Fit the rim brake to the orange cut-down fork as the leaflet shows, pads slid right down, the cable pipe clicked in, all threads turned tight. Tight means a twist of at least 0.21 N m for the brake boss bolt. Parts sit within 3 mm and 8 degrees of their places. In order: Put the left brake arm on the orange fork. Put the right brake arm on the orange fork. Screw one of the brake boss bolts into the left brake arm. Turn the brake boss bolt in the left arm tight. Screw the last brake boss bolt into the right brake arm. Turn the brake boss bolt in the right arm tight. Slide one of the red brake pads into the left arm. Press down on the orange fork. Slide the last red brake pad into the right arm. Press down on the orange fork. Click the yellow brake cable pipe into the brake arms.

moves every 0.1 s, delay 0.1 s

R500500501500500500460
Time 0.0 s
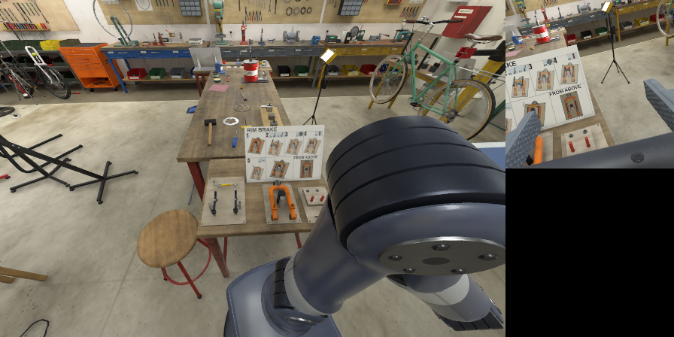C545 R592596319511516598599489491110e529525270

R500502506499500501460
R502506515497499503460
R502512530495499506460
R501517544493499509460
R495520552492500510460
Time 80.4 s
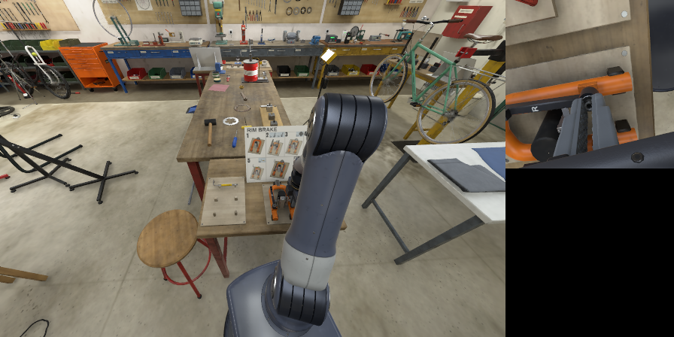C545 R545661358500600501506501400009e535534309

R501500499500555500500
R501500499499555500500
R500500498499555500500
R500500498499555500500
R500500498499556500500
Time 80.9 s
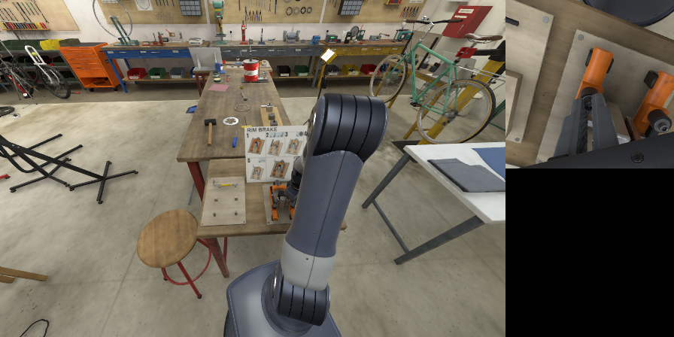C545 R545661358500600501417500443009e535534309

R500500498499555500500
R500500498500554500500
R500500498500555500500
R500500498499556500500
R499500498499554500500
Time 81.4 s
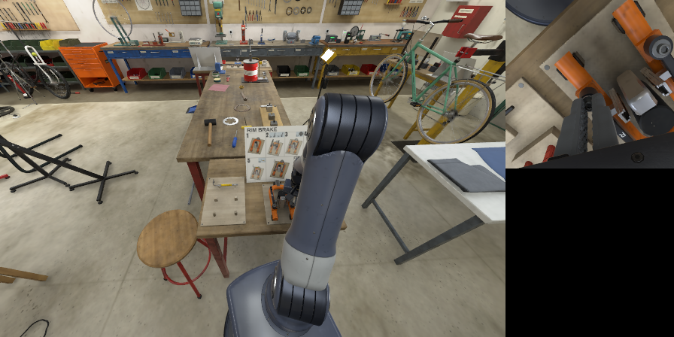C545 R545661358500600501410500543009e535534309

R499500498499556500500
R499500498500555500500
R499500499500555500500
R499500499500555500500
R499500499500556500500
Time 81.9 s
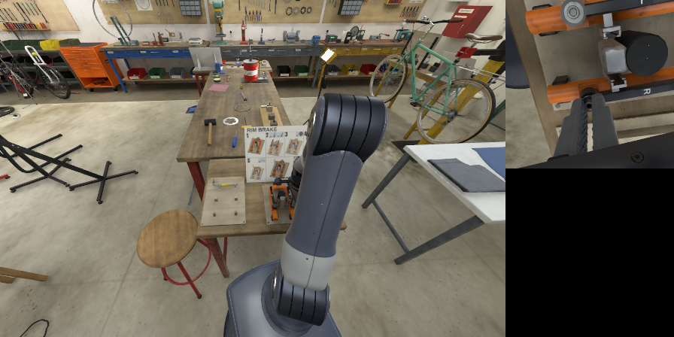C545 R545661358501600500490500600009e535534309

R499500499500555500500
R499501499500555500500
R499501500500555500500
R499501500500556500500
R499501500500556500500
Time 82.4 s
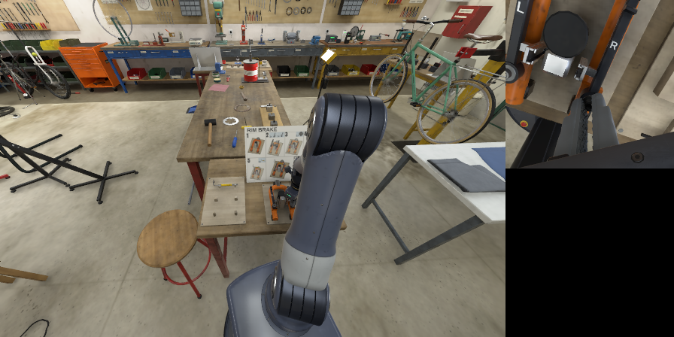C545 R545662357501600500580500559009e535534310

R499501500501543500510
R499501500501521500509
hold
hold
R500500500500487500500
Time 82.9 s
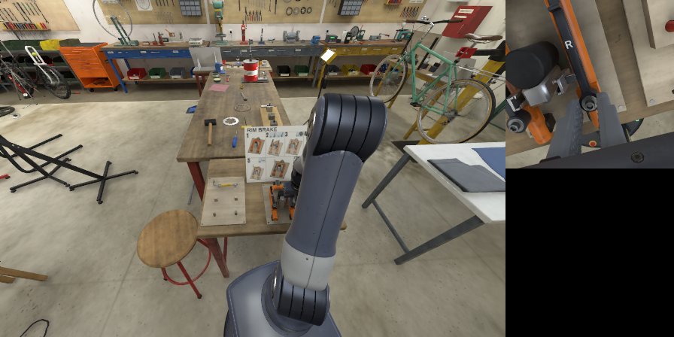C545 R545662357500600501600500503018e535534309

R500500500500465500500
R500500500500449501500
R500499500500445501500
R500499500500445500500
R500500500500445500500
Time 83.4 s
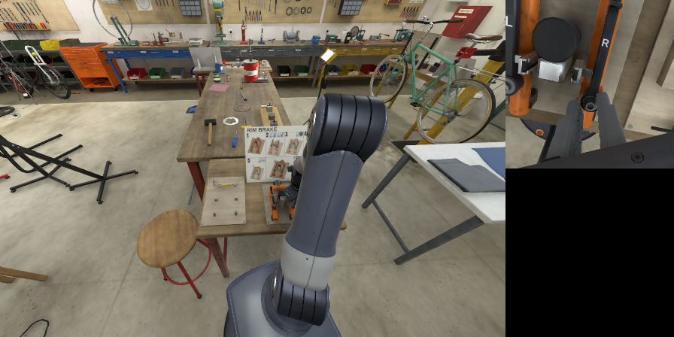C545 R545661357500600500578500563018e535534309

R500500499500444500500
R500500499500445500500
R500500500500445500500
R500500500500446500500
R501500499500445500500
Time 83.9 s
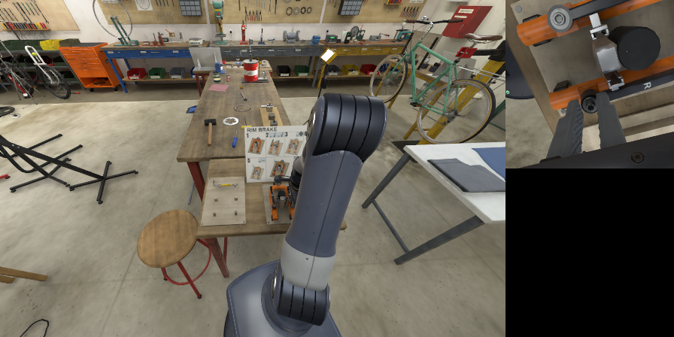C545 R545662357500600500485500599018e535534309

R501499499500445500500
R500499500500444501500
R500500500500445500500
R500500500500444500500
R500500499500445500500
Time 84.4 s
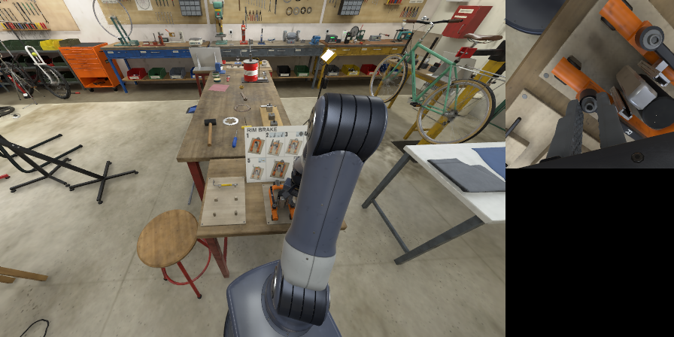C545 R545662358500600501408500538018e535534309

R500500500500445500500
R500499500500444500500
R500500500500444500500
R500500499500444500500
R500500499500445500500
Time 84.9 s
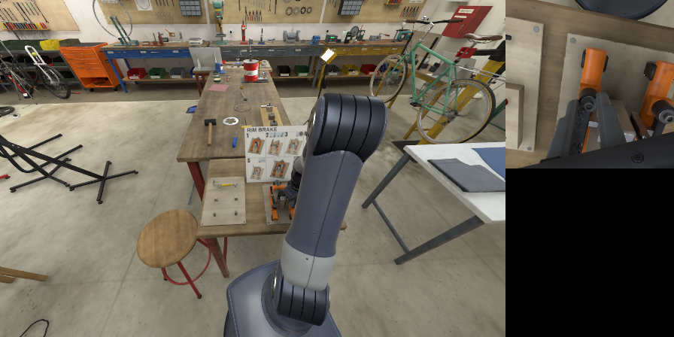C545 R545661358500600501420501440018e535534309

R500500500500445500500
R500500500500444500500
R500500500500445500500
R500500499500445500500
R500500499500444500500
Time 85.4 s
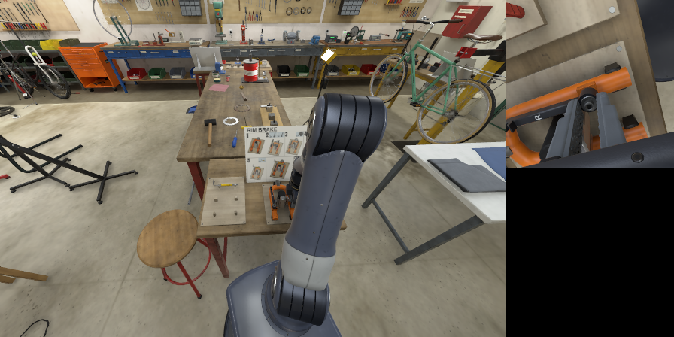C545 R545662357500600500510500401018e535534309

R500499500500445500500
R501499500500445500500
R501499500500457501500
R500500499500479501500
hold
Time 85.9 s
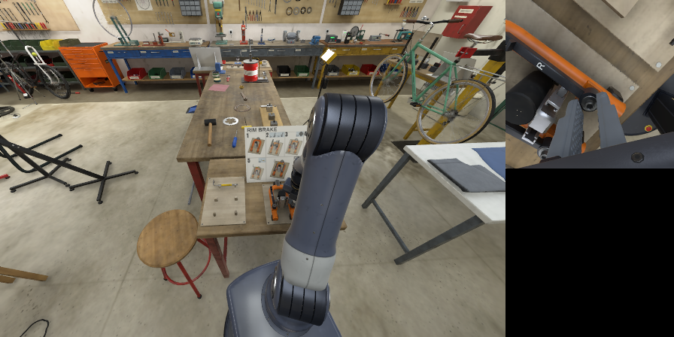C545 R545661357500600500588500452018e535534309

hold
hold
R500499500500500500483
hold
hold
R500500500
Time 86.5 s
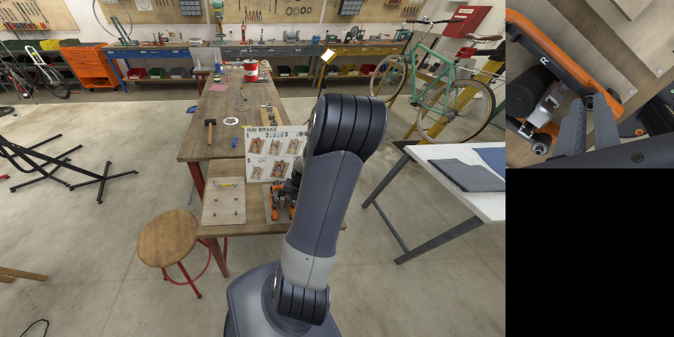C545 R545661357500600500590500457010e535534309

hold
hold
R500500500500512500500
R500500500500534500500
R500500500500550499500
R500500500500555499500
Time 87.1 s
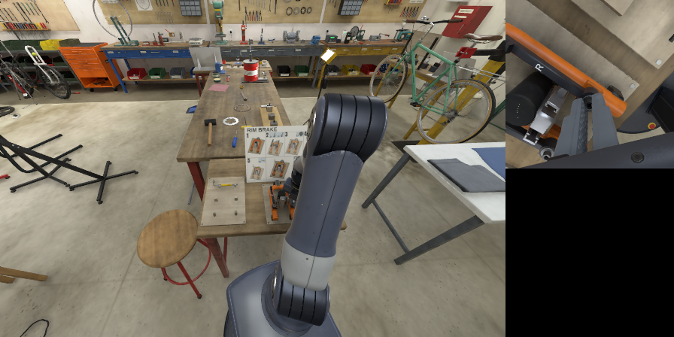C545 R545661357500600500578500437009e535534309

R500500500500555500500
R500500499500556500500
R500500499500556500500
R500500499500556500500
R500500499500555500500
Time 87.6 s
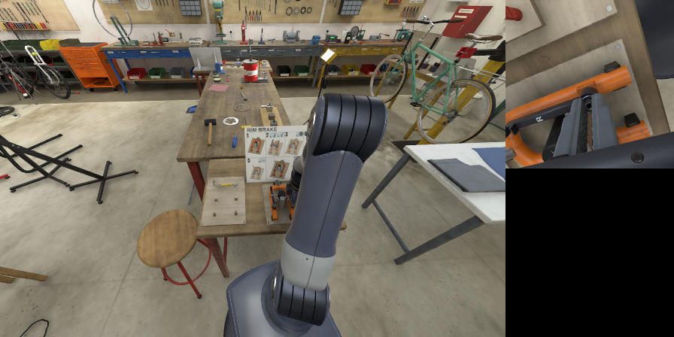C545 R545661358500600501486501401009e535534309

R500500499500554500500
R500500499500556500500
R500500499500555500500
R500500498500556500500
R500500498500556500500
